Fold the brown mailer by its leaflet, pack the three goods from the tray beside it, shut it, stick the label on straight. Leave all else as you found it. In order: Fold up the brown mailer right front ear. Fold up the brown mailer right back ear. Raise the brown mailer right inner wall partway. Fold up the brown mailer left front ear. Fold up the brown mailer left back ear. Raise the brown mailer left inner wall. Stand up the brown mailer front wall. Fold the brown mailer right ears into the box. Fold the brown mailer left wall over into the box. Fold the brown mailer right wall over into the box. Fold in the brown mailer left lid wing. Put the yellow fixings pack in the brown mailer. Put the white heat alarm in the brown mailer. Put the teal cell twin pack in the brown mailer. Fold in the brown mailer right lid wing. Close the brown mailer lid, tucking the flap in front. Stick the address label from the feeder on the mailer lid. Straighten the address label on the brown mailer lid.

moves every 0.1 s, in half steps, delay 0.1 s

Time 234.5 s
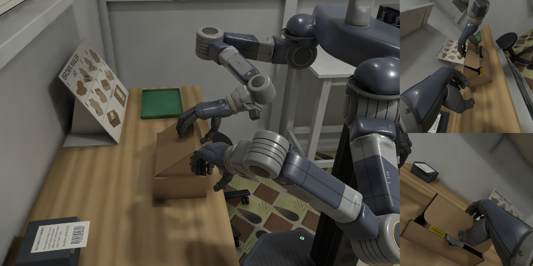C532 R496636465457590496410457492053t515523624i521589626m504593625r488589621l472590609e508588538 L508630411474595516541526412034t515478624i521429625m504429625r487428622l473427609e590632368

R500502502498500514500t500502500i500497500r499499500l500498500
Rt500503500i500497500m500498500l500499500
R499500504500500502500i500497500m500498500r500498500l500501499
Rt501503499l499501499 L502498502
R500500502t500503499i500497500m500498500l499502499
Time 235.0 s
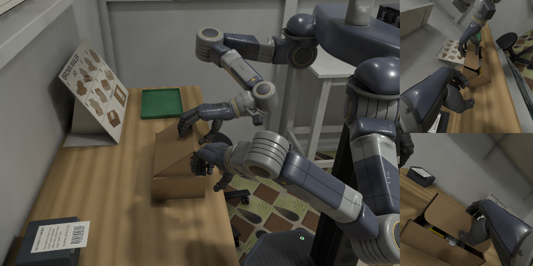C532 R496636465449586495414449492049t515524624i521587625m505589625r487588621l473584611e507588535 L508630411474595516541526412034t515478624i521429625m504429625r487428622l473427609e590632368

R502502502500500502500i500496500r500499500l499502498
R508514503500502512500t500503500
R516526504499504520500r500499500
R518530502498502518500
R516526502499500510500r500499500e500516472
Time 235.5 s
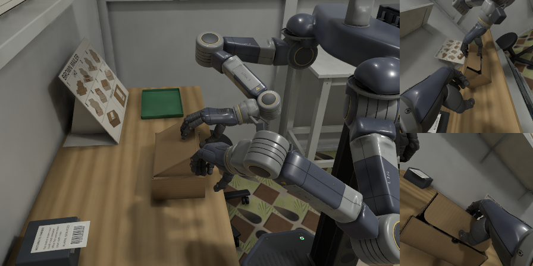C532 R498640465441581495420441494048t515525624i522587625m505588625r488586621l472585609e507591531 L508630411474595516541526412034t515478624i521429625m504429625r487428622l473427609e590632368

R514516504501500492500t500504499
R512508504501500474500i499495500m500498500l500499500
R512504504502500466500t500502500r500499500
R510504503503500464500e497498536
R506502503502500472500i500496500r500499500
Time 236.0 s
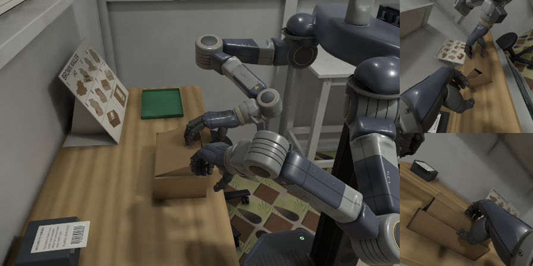C532 R501644465455589497411455493043t515529623i521586625m505587625r488585621l472584609e507594532 L508630411474595516541526412034t515478624i521429625m504429625r487428622l473427609e590632368

R504500503500500486500t500501500i500496500m500498500r500499500l500499500
Rt500501500i500496500
Rt500501500i500496500
R502498502t500501500i500496500r500499500l500499500
Rt500501500i500496500m500498500
Rt500501500i500496500m500498500
R502500502t500501500i500496500r500499500l500499500
Rt500501500m500498500
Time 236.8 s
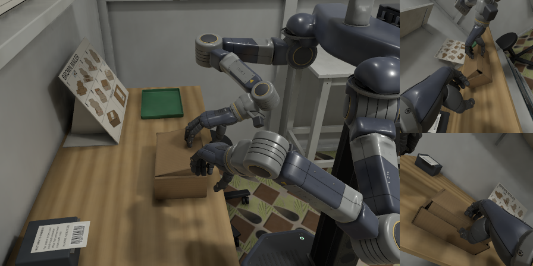C532 R501644465464593497407464493039t516531623i521583625m505585625r488584621l472582609e507593536 L508630411474595516541526412034t515478624i521429625m504429625r487428622l473427609e590632368

Rt500501500i500496500l500499500
Rm500498500r500499500
Rt500501500i500496500m500498500l500499500
R502502502501500494500m500498500
R502502502502500482500
R502504502501500478500t500501500i500496500m500498500r500499500l500499500 L504500501
R504508503501500478500t500497500m499497500
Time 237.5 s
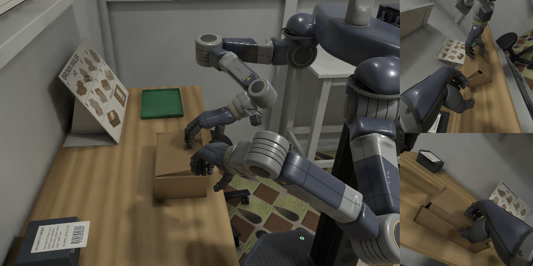C532 R502644465472596498404472493035t516532623i521581625m505584625r488583621l472581609e507594537 L508630411474595516541526412034t515478624i521429625m504429625r487428622l473427609e591632368

R504510503500500484500t500498500i500495500l500499500 L502498502
R504510503t500499499m500497499r500499500l500499500
R504512503t500502499i500495499 L502498502500498500500
R504514503t500503499m500498500r500498500
Rt500503499i500495499
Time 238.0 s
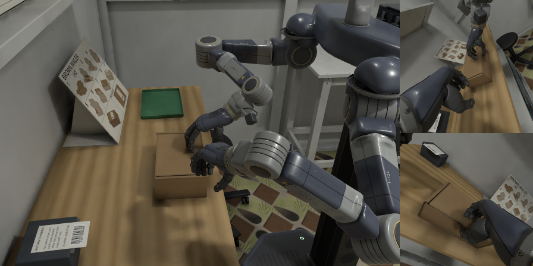C532 R502647465481598498402481493032t516532622i521577625m504580624r488581621l472579609e508596540 L508630411474595516541526413034t515478624i521429625m504429625r487428622l473427609e591632368

R502502502t500503499r500498500
Rt500501500l500499500
Rt499486503i500497501m500493501r500494500l500497500
Rm500492501 Lr501501500
R506486503i500497501m500491500e501486496 L488496496503492504500t500495500i500504500m500505500r501505500l500505500
R514464504t500496500i500499500m500491499e498474500 L467494488509480511500r500505500
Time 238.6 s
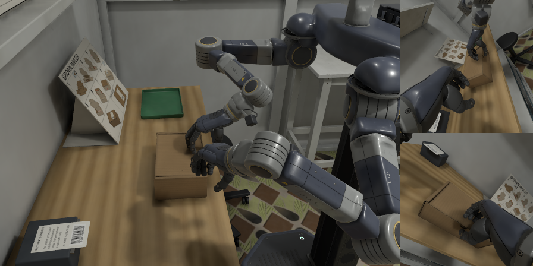C532 R502648465480598498402480493036t515524624i521573626m504578626r488575621l472577609e508597540 L508630411474595516541526413034t515478624i521429625m504429625r487428622l473427609e591632368

R514452514500494500500m500498500 L456492482512474516500i500504500
R510458530500486500500i500501500m500502500 L452492482514472518500t501493499i500503500
R504468547500478502500i500501500m500503500 L452490484512472518500t500501500i500499500
R498476558498470502500 L452490484512472518500t500494498i500503499m500502499
R498480562498468502500m500501500e542488627 L452492484514470518500t500502500i501500500m500500501
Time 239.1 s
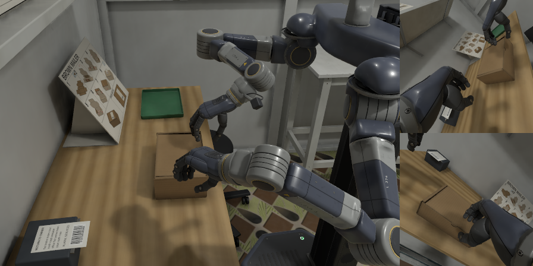C532 R505638471480598497404480483037t515520624i521573626m504572625r488574621l472576609e509591549 L495629406457589518555541428022t515471624i521434625m504434625r487433622l473431609e592638372

R500482564498468502500m500501500e558492629 L452494484514470518500i500500501m500499501e501524520
R500480563498466502500e577498631 L454492482512472518500i500499501
R500482563498466502500 L454492482512472518500t500502501
R500482564500468502500 L452494484514470518500
R498480564500468502500 L452492484514470518500
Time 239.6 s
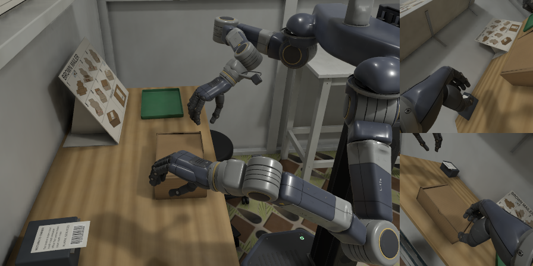C532 R504633488481598489414478453038t515520624i521573626m504573625r488574621l472576609e527589585 L481626400439578514564559451024t515473624i521434626m504433626r487433622l473431609e591645378

R496482562498468502500 L452492484512472518500
R498482562498468502500 L452492482512472518500
R498480564498466502500 L452494482514470518500
R496480562498466502500 L452494484514470518500
R496482562500468502500 L450492483512470518500
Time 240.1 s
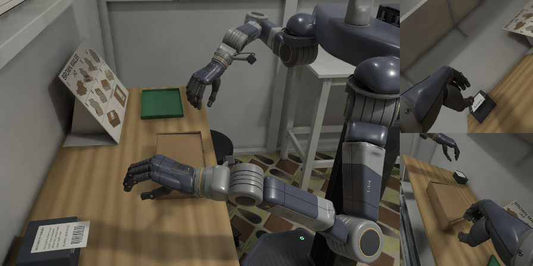C532 R503628505484597482433476430038t515520624i521573626m504573625r488574621l472576609e558591606 L466624394424565504563575478025t515473624i521434626m504433626r487433622l473431609e586651385

R498482562500466502500 L450492481512470518500
R500486544498474502500e524536501 L450492483514472518500
L450492483514472518500
L465496487508478513500
R504500499 L487502494
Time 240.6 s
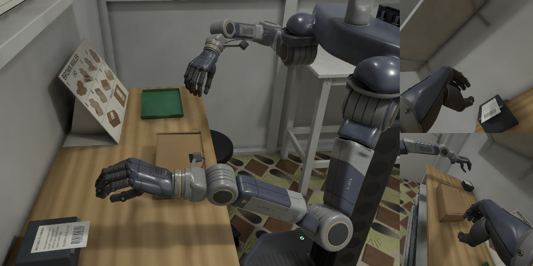C532 R502624518487596477451474417038t515520624i521573626m504573625r488574621l472576609e569600608 L452622390416553491553585502025t515473624i521434626m504433626r487433622l473431609e575656399

L501500496502496502500
L504498499
L502498500500500500500
hold
hold
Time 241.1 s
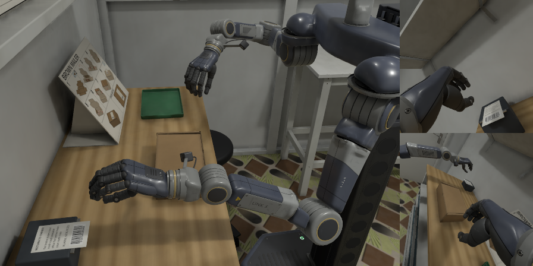C532 R502624518487597477452474416038t515520624i521573626m504573625r488574621l472576609e569600608 L449621388415550486549587508025t515473624i521434626m504433626r487433622l473431609e573657404

hold
R502498498
R503500496 L504498497
R503500496
hold
L502498500
